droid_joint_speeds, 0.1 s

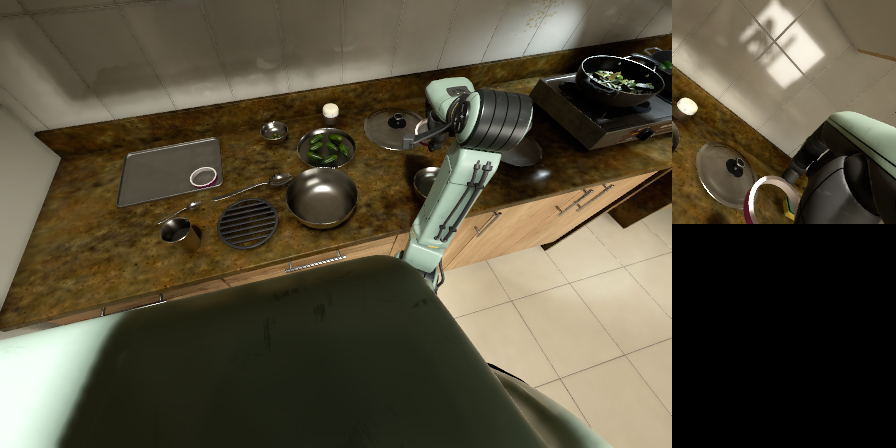R joints -53 38 131 15 -111 -13, 373 494 1143, 24 33 -91, 20 91 37, 38, tips 19 16 149, 19 94 150, 8 53 80, -13 50 71. Torso joints 560. Base. Head 76 58. Camera 46 67 1526, 13 51 -85, 97 -24 0

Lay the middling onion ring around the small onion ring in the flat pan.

[0.03, 0.00, -0.02, 0.02, 0.02, 0.00, 0.79, 0.000, 0.000, 0.000, 0.000, 0.000, 0.000, 0.000, 0.000, 0.000, 0.000, 0.000, 0.000, 0.000, 0.248, 0.000, 0.02, 0.00, 0.00]
